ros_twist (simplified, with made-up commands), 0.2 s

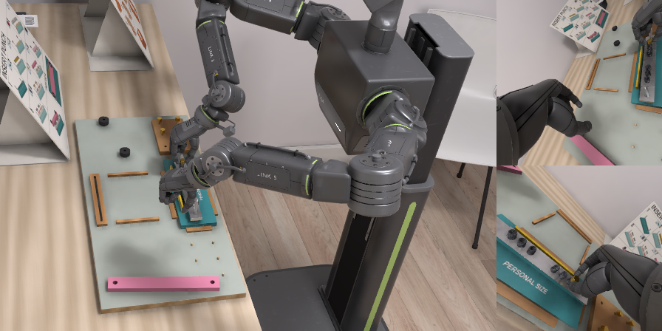R 463 -65 73, 0 0 -100, 100 -1 0, 4, tips 12 27 105, 13 50 106, 6 37 60, -8 34 53, -18 34 48. L 536 199 173, 1 0 -100, -76 64 -1, 18, tips 12 -18 104, 13 -60 106, 6 -37 62, -9 -34 55, -18 -33 50. Base. Camera 827 1305 1208, -29 -73 -62, -96 26 14

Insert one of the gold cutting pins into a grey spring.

right_twist: {linear: {x: 0.001, y: 0.000, z: 0.021}, angular: {x: 0.00, y: 0.00, z: 0.00}}
right_gripper: {position: 0.005}
right_thumb: {thumb_x: 0.001, thumb_y: -0.006, thumb_z: 0.000}
right_index: {index_x: 0.000, index_y: 0.008, index_z: 0.000}
right_middle: {middle_x: 0.000, middle_y: 0.000, middle_z: 0.000}
right_ring: {ring_x: 0.000, ring_y: 0.000, ring_z: 0.000}
right_little: {little_x: 0.000, little_y: 0.000, little_z: 0.000}
left_twist: {linear: {x: 0.000, y: 0.000, z: 0.000}, angular: {x: 0.00, y: 0.00, z: 0.00}}
left_gripper: {position: 0.018}
left_thumb: {thumb_x: 0.000, thumb_y: 0.000, thumb_z: 0.000}
left_index: {index_x: 0.000, index_y: 0.000, index_z: 0.000}
left_middle: {middle_x: 0.000, middle_y: 0.000, middle_z: 0.000}
left_ring: {ring_x: 0.000, ring_y: 0.000, ring_z: 0.000}
left_little: {little_x: 0.000, little_y: 0.000, little_z: 0.000}
cmd_vel: {linear: {x: 0.000, y: 0.000}, angular: {z: 0.00}}
